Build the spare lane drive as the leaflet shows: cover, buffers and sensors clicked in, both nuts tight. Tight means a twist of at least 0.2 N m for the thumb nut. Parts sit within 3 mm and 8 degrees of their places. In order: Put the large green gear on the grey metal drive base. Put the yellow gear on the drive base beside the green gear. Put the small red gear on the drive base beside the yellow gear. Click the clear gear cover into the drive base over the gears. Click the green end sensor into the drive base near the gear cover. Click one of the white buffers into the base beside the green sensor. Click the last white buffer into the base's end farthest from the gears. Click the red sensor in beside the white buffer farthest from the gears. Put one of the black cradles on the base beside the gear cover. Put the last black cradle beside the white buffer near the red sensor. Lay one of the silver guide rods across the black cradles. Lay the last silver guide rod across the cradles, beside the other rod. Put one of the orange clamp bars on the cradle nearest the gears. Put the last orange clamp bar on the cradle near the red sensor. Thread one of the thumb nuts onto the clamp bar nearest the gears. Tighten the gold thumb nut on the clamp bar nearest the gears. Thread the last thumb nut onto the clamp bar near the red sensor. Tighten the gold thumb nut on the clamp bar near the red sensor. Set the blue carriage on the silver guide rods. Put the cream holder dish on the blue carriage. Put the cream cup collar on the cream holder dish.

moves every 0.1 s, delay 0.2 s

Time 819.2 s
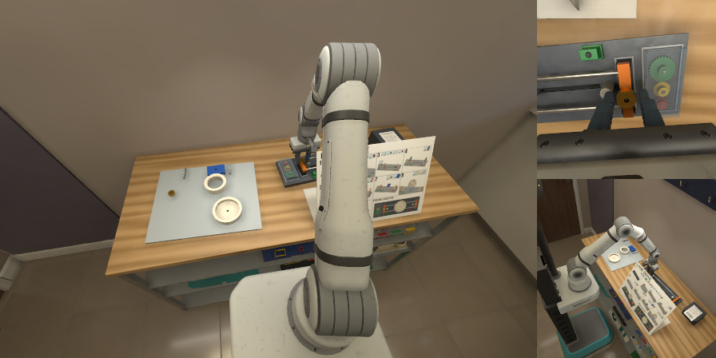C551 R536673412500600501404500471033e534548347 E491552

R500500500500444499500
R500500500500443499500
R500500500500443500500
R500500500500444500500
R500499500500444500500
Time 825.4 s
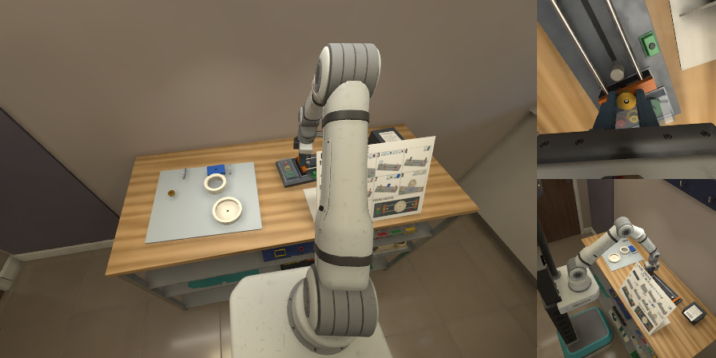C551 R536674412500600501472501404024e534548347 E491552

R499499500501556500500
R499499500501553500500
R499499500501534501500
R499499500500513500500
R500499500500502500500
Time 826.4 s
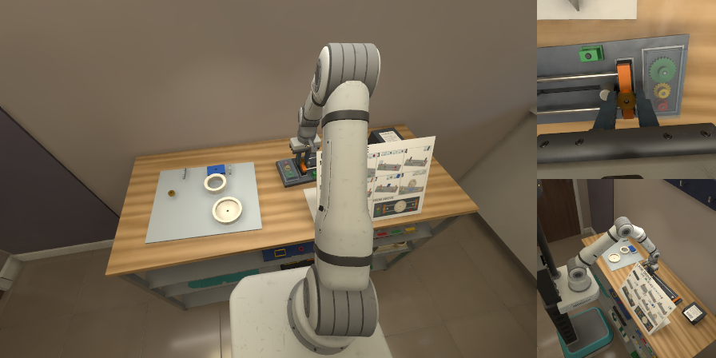C551 R536674412500600501403500474027e534548347 E491552

R500500500500496500500
R500500500500477500500
R500500500500457500500
R500499500500446500500
R500499500500444500500
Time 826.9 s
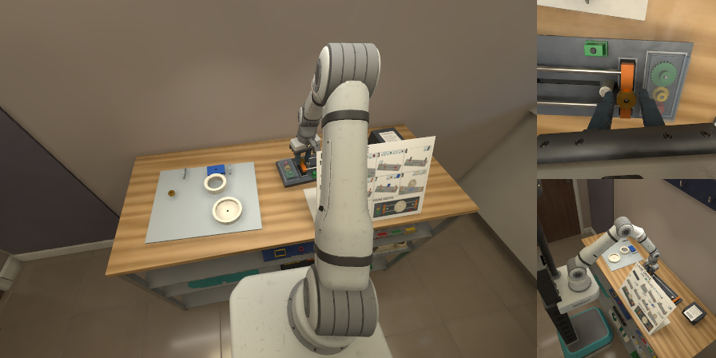C551 R536674412500600501416500445033e534548347 E491552

R500500500500444500500
R500500499500444500500
R500500499500443500500
R500500500500443499500
R500500500500444499500
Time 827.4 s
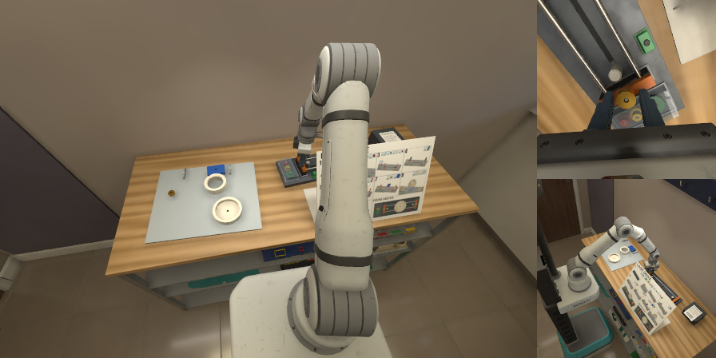C551 R536674412499600501503501400033e534548347 E491552

R500500500500444500500
R500499500500444500500
R500499500500444499500
R500500500500443499500
R500500499500443500500
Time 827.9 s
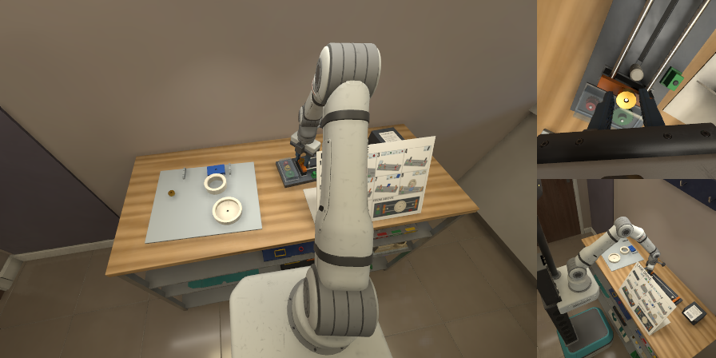C551 R536674412500600501586501450033e534548347 E491552

R500500500500444500500
R500499500500444499500
R500500500500444499500
R500500500500444499500
R501500500500444500500
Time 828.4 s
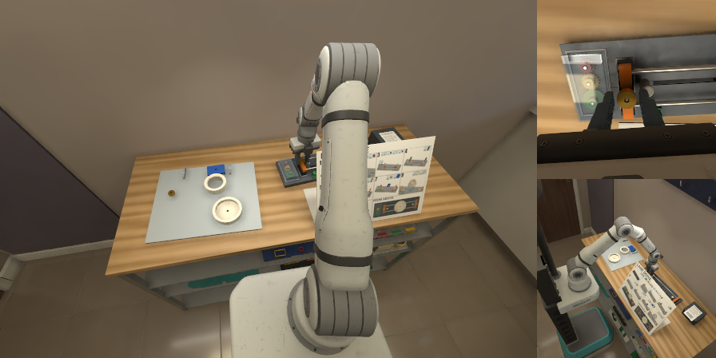C551 R536674412500600501588499547033e534548347 E491552

R500499500500443500500
R500500499500443499500
R500500499500444499500
R500500500500444499500
R500499501500444500500
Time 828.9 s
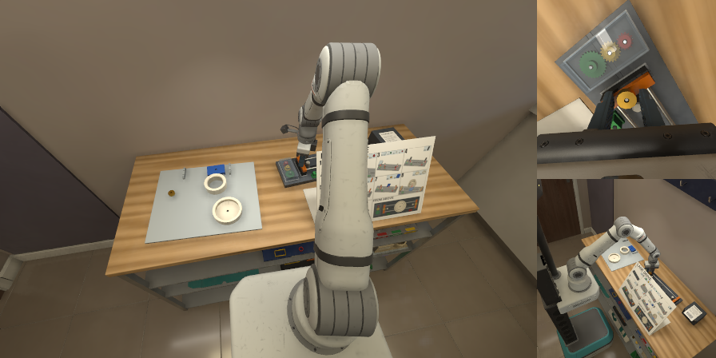C551 R536674412500600501506499600033e534548347 E491552

R500500500500444500500
R500500499500444500500
R500500499500444499500
R500499500500447499500
R500499500500466500500
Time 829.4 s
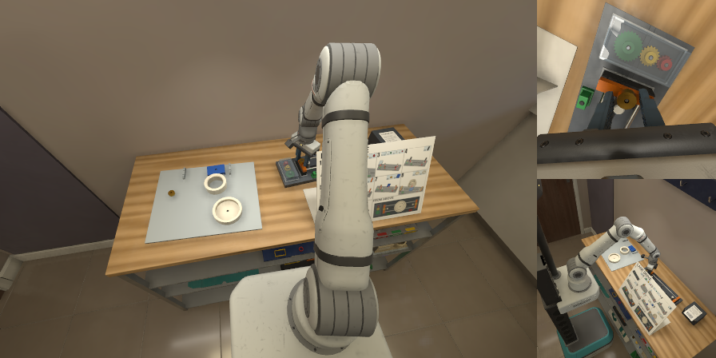C551 R536674412500600501418499558033e534548347 E491552

R500500500500487500500
hold
R500500500500500500480
hold
hold
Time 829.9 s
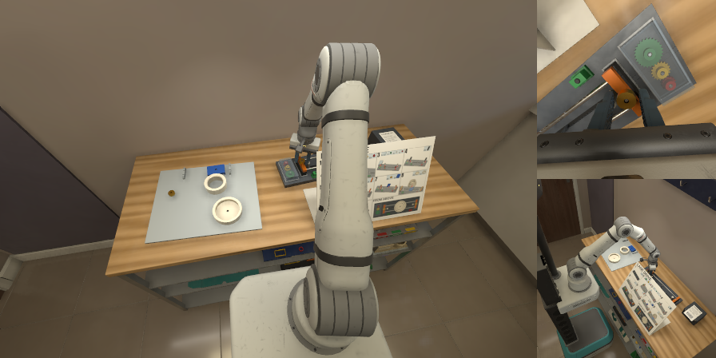C551 R536674412500600501405500530033e534548347 E491552

hold
hold
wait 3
R500500500500523500500
R500500500500545500500
R500500500500555501500
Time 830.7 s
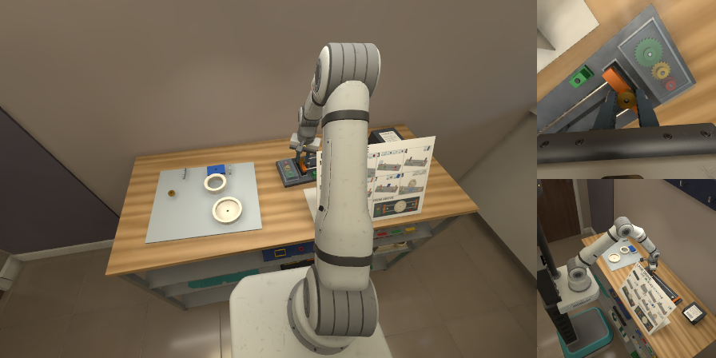C551 R536674412500600501406500533025e534548347 E491552

R500500500500556501500
R500500500501557500500
R500500500501557500500
R500500500500556501500
R500499500500556501500
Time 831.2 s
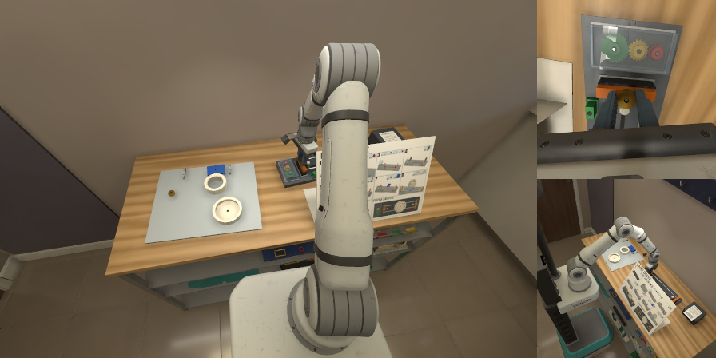C551 R536674412500600501477499597025e534548347 E491552

R500499500500556500500
R500499499500557500500
R500499499500557500500
R500499499500556500500
R500499499501556500500
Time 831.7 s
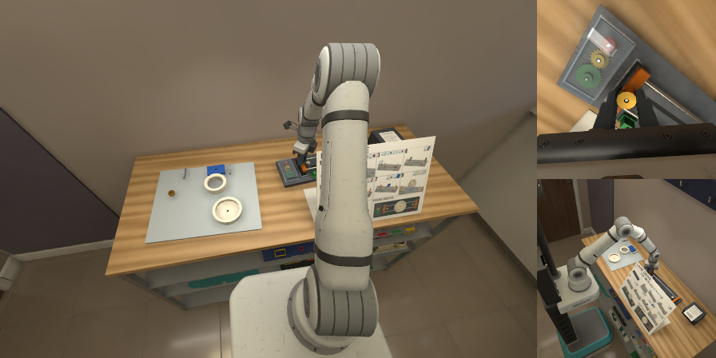C551 R536674412500600501571499571025e534548347 E491552

R500499499501556501500
R500499499500556501500
R500499499500557501500
R500499499500557501500
R500499499500556501500
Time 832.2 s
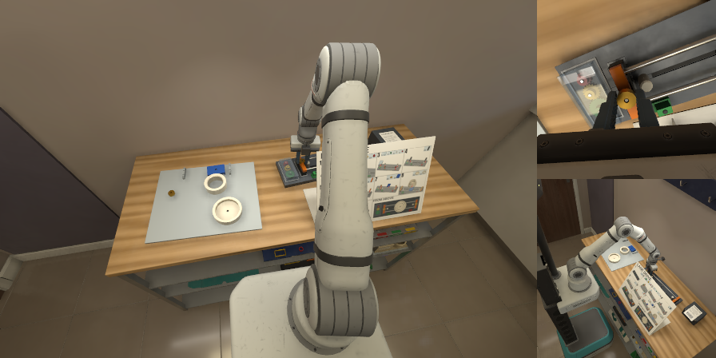C551 R536674412500600501597500478024e534548347 E491552

R500499499500556501500
R500499499500556501500
R500499499500557501500
R500499499500557500500
R500499499500556500500
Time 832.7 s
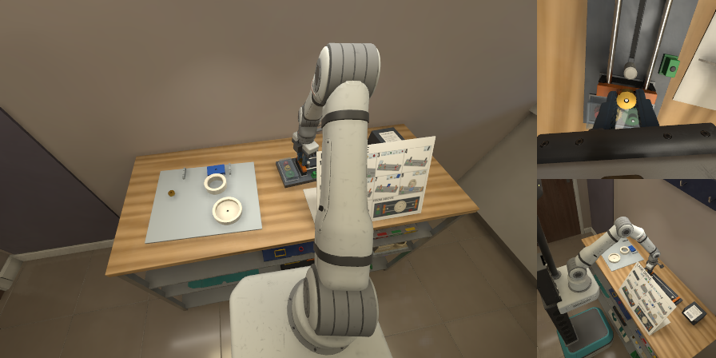C551 R536674412500600501532501405024e534548347 E491552

R500499500501556500500
R500499500501556500500
R500499500501556501500
R500499500501557501500
R500499500500553500500
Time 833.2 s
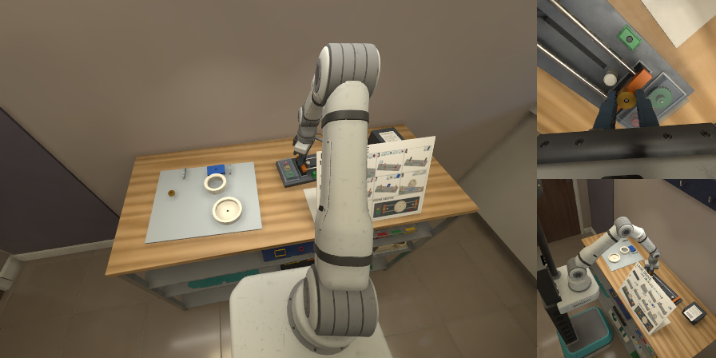C551 R536674412500600501436501423024e534548347 E491552

R500499500500534500500
hold
hold
R500499500500500500500
hold
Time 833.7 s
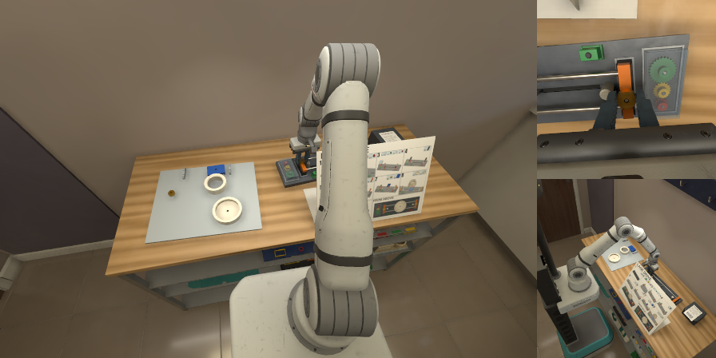C551 R536674412500600501404500474024e534548347 E491552

R500499500500500500510
R500499500500500500509
hold
hold
R500500499500496500500
R500500499500478500500
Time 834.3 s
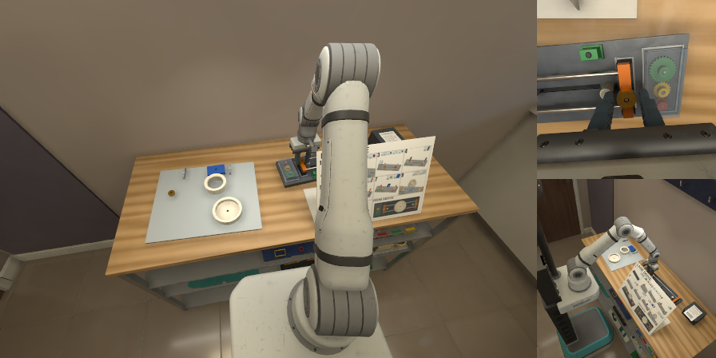C551 R536674412500600501404500474033e534548347 E491552

R500500500500458500500
R500500500500447500500
R500500500500445500500
R500499499500445499500
R500499500500445499500
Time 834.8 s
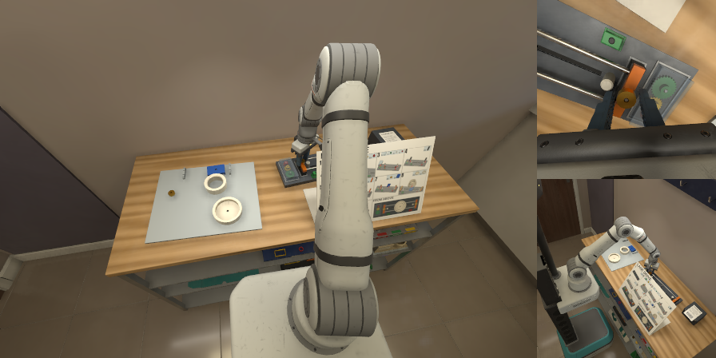C551 R536674412500600501444501417033e534548347 E491552

R500500500500445500500
R500500500500446500500
R500500500500446500500
R500499500500445499500
R500500500500445499500
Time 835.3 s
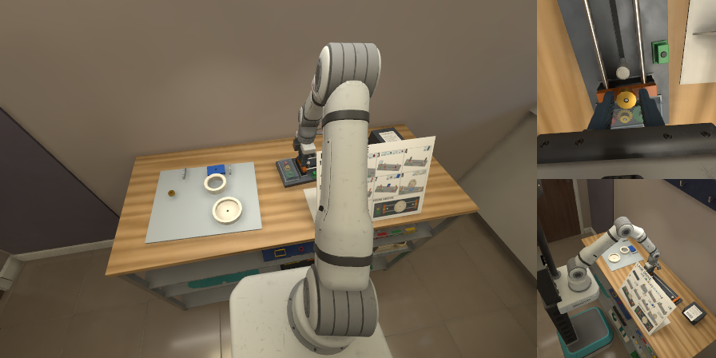C551 R536674412500600501538501407033e534548347 E491552

R500500500499445499500
R500500499499445500500
R500500500500445500500
R500500499500445500500
R500499500500445499500
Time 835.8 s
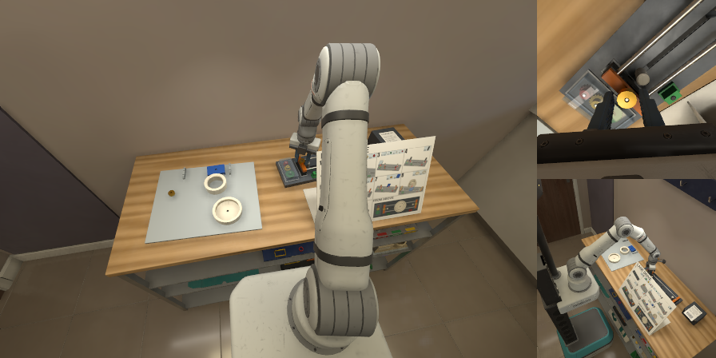C551 R536674412500600501598500481033e534548347 E491552

R500499500500445499500
R500500500500445500500
R500500500500445500500
R500500500500449499500
R500499500500467499500
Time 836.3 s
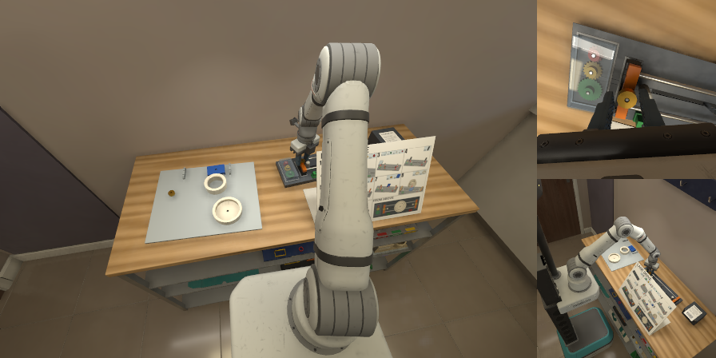C551 R536674412500600501569499572033e534548347 E491552

hold
hold
R501500500500500500480
hold
R500500499
hold
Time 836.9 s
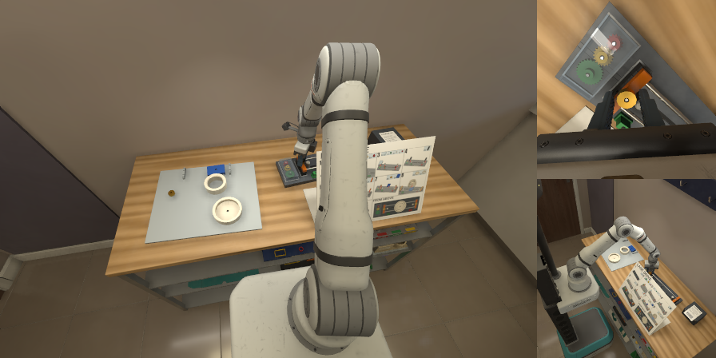C551 R536674412500600501545499589033e534548347 E491552

hold
hold
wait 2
R500500500500521500500
R500500500500543501500
R500500500500553501500
